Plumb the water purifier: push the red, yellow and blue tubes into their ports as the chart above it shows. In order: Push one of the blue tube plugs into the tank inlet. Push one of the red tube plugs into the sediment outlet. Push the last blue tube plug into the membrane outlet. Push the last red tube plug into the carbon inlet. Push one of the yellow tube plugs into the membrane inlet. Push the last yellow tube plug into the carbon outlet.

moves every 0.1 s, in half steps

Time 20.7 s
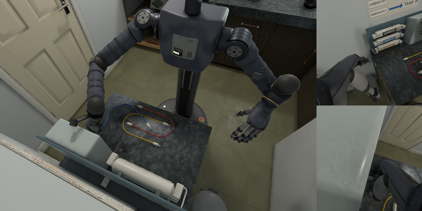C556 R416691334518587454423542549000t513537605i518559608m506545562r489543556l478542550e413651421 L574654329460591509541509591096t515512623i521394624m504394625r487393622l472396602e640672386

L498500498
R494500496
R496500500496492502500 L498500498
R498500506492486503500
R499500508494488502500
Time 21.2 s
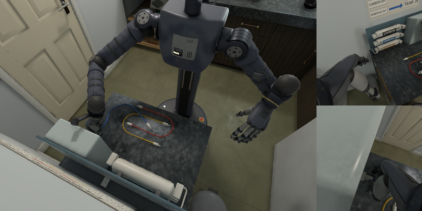C556 R416691335519586453420542544000t514537605i518559608m506545562r489543556l478542550e412651424 L573654329460591510541509591096t515512623i521394624m504394625r487393622l472396602e640672386

R499500508
R498500504
R498500500
hold
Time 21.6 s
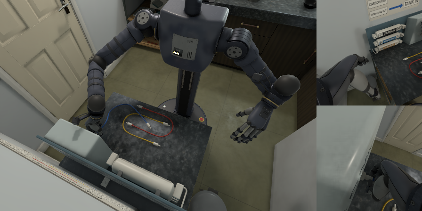C556 R416691335520586453419542542000t515537605i518559608m506545562r489543556l478542550e412652425 L573654329460591510541509591096t515512623i521394624m504394625r487393622l472396602e640672386

Rt505522484i506474482
Rt504519487i505477485m500501499r500501499l500501499
Rt504518488i505478486l501500500
Rt503515490i504482489m500501500
Rt501506497i501493497m500499501r500499500l500500501
R498500502t500500499i500501500r500499501
Rt500498500i500502500
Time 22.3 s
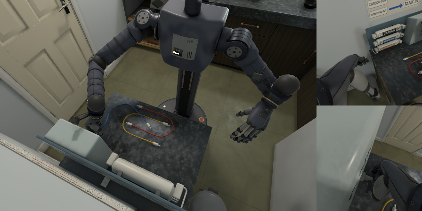C556 R416691335520586453419542542002t514535606i518559609m506545562r490543555l477542550e412651425 L573654329460591510541509591096t515512623i521394624m504394625r487393622l472396602e640672386

Rt501497499i500503499
Rt500496500i499504499
Rt501488500i499512499m500499505r500499502l500500501
Rt502487502i499510500m500499506r500498506l501498503
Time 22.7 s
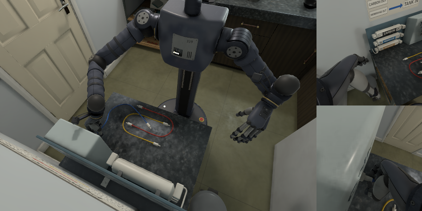C556 R416691335520586453419542542010t514530606i518565608m506545563r490543556l477542551e412652425 L573654329460591510541509591096t515512623i521394624m504394625r487393622l472396602e640672386

Rt502492501i499506500m500501507r500499504l502497506
Rt502498500m500500506r500499503l501498504
Rt501502500m500500505r500498504l501498504
Rm500499504l501499503
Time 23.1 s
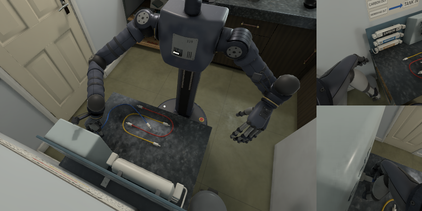C556 R416691335520586453419542542021t517522606i517571608m506544572r490540562l478539556e412652425 L573654329460591510541509591096t515512623i521394624m504394625r487393622l472396602e640672386

Rt500501500
Rr500500502
Rm500500501r500501501l500500501
R502500502r500501501
R502498502r500501501
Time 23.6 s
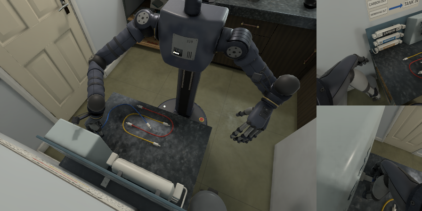C556 R416691335520586453419542542020t517523606i517571608m506544574r490540565l479539559e412652425 L573654329460591510541509591096t515512623i521394624m504394625r487393622l472396602e640672386

R499490508
R497480516
R498464530
R503448542
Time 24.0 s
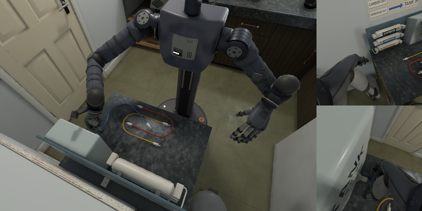C556 R416685340520586453419542542020t517523606i517571608m506544574r490540566l479539559e410650428 L573654329460591510541509591096t515512623i521394624m504394625r487393622l472396602e640672386

R508430556e474472532
R513416565e472464534
R517408569e470448534
R521408567e467426537
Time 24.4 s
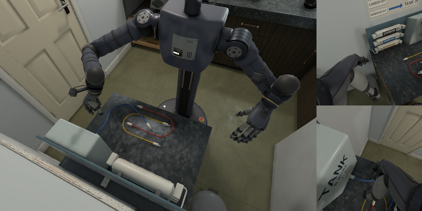C556 R419666354519586452419542541020t517523606i517571608m506544574r490540566l479539559e404642436 L573654329460591510541509591096t515512623i521394624m504394625r487393622l472396602e640672386

R520418559e472422530
R520430549502500498500e480432526
R517446537e487446519
R512460527e493458513
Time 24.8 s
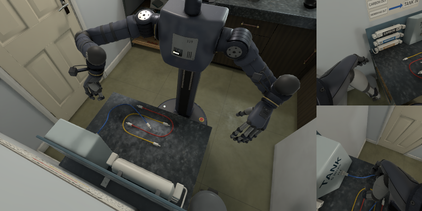C556 R424652364520586452419542542020t517523606i517571608m506544574r490540566l479539559e399628442 L573654329460591510541509591096t515512623i521394624m504394625r487393622l472396602e640672386

R507472520e495472510
R505480512e498480504
R504488506e498480504
R502494504e498488504
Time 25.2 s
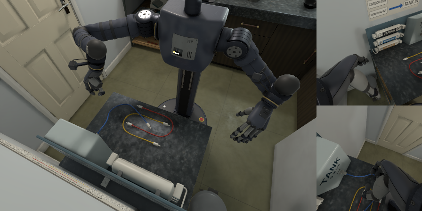C556 R425648366520586453419542542020t517523606i517571608m506544574r490540566l479539559e398622443 L573654329460591510541509591096t515512623i521394624m504394625r487393622l472396602e640671386

Re498494504
hold
hold
hold
B500500496
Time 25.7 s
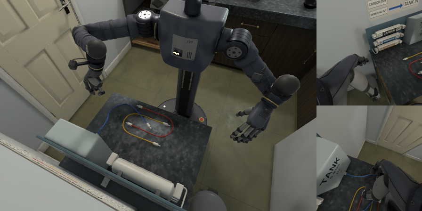C556 R425648367520586453419542542020t517523606i517571608m506544574r490540566l479539559e398621444 L573654329460591510541509591096t515512623i521394624m504394625r487393622l472396602e640672386

B500500483
B500500464
R496500502 L496500500 B500500449
B500500440
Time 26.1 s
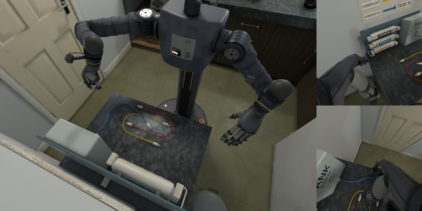C556 R417648378516586451424542549020t517523606i517571608m506544574r490540566l479539559e398621457 L562654326461591513550509586096t515512623i521394624m504394625r487393622l472396602e633672376

L496498502 B500500438
R500500502 B500500442
B500500452
B500500466
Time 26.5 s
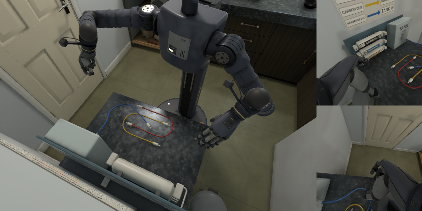C556 R406648401507586449434542562020t517523606i517571608m506544574r490540566l479539559e402621482 L539654324464591520564509576096t515512623i521394624m504394625r487393622l472396602e619672361

R502500498 B500500484
R504500496 L504500498
hold
hold
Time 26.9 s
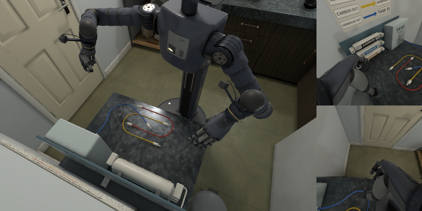C556 R405648404505586449435542564020t517523606i517571608m506544574r490540566l479539559e403621485 L536654324465591521566509574096t515512623i521394624m504394625r487393622l472396602e616672358

hold
hold
R498500500
hold
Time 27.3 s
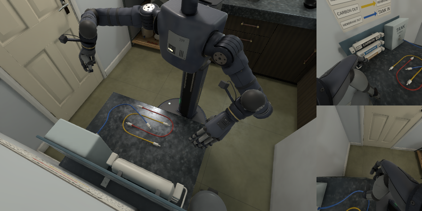C556 R405648404505586449435542564020t517523606i517571608m506544574r490540566l479539559e403621485 L536654324464591521566509574096t515512623i521394624m504394625r487393622l472396602e616672359

hold
hold
hold
Li499500500m500504500
Li498500500m500524497r500516501l500505502
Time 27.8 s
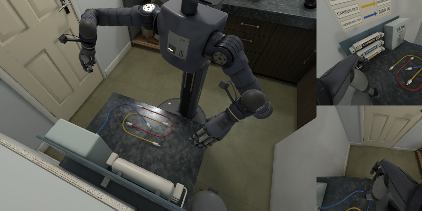C556 R405648404505586449435542564020t517523606i517571608m506544574r490540566l479539559e403621485 L536654324464591521566509574096t515512623i521394624m504396625r487393622l472396602e616672359

Li496500500m501551480r500543492l502529507
Li495500500m502556456r502563465l506558492
Lm502536456r503550448l507560464
Lm501514472r503524456l505535455
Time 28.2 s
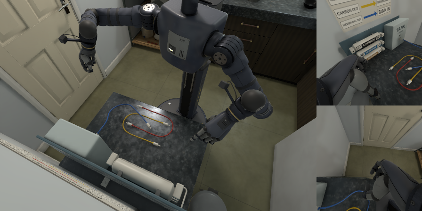C556 R405648404505586449435542564020t517523606i517571608m506544574r490540566l479539559e403621485 L536654324464591521566509574072t515512623i516396624m506455582r490459581l479460585e616672359

Lm501503491r501504478l501509465
Lm500501495l500500488
Lt500498501i500502501r500500496l500500494
L496508496502498500500t500490501i500511501
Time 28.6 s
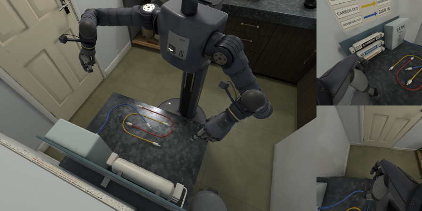C556 R405648404505586449435542564020t517523606i517571608m506544574r490540566l479539559e403621485 L536654324464591521566509575070t515512623i515397625m506456575r490460568l478462561e616672359

L491516493506494500500t500489501i500512501
L483530489510490499500t500486501i500512497m500500499
L475544486514488499500i500510490
L459560487518482499500t500495499i501512482
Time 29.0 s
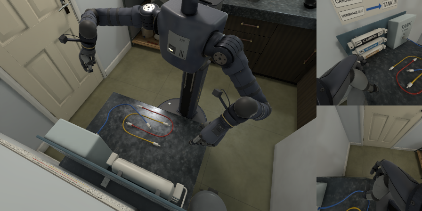C556 R405648404505586449435542564020t517523606i517571608m506544574r490540566l479539559e403621485 L531662321463589527560501580045t515496626i516415620m506456574r490460566l478461560e616673359

L443570490522478496500t500499497i501510485
L430572501521478492500t500496493i501510491
L423566514519480491500t501490486i500504498e450520478
L416554530515482491500t500489484i500505500e434526475
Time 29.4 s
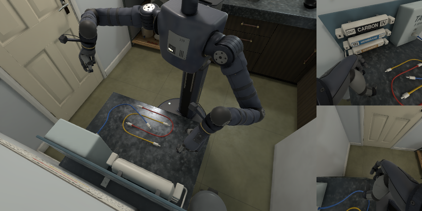C556 R405648404505586449435542564020t517523606i517571608m506544574r490540566l479539559e403621485 L515677323464586535546484587032t516488616i517426608m506456574r490460566l478461560e608676356

L409542543513486489500t500490487i500503500e422528474
L407532551507488489500t500491494e410528477
L408526557503492490500t500496500i501507498m500500499r500499499l501500499e403528485
L408526561499494490500t500501500i500501500m500501500l501500500
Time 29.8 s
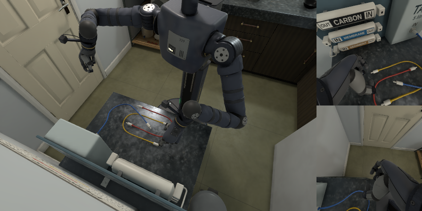C556 R405648404505586449435542564020t517523606i517571608m506544574r490540566l479539559e403622485 L495685335468587537537476590021t516479608i517431607m506456574r490460566l479461559e589682351

L408526559495496490500t501497499i501505499r500500499
L410532557491498493500t502485494i502511495m500500498r500500498l500499498
L410538555488500495500t501498499i500498500m500499500r500500501l500499500
L409544551486500497500t500501501i499494502l500500501
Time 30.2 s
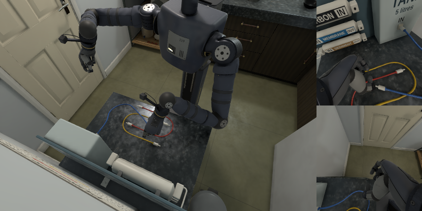C556 R405648404505586449435542564020t517523606i517571608m506544574r490540566l479539559e403621485 L475692348472591529535481592012t517473605i518435605m506456573r490460565l479460558e568687353

L411544547484500499500m500500502
L423540544482502501500
L435532539482502503500t500501500
L448522532486502503500e465502517
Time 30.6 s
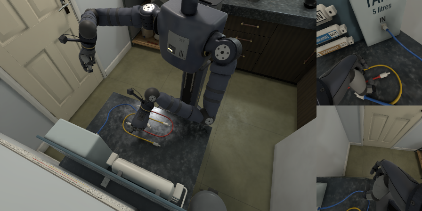C556 R405648404505586449435542564020t517523606i517571608m506544574r490540566l479539559e403621485 L459701357472594518536493593019t517477607i517429608m506457574r490460567l479461560e555689360

L462512527488502505500e473500510
L473504520492500505500
L483500513494500502500
L489498509
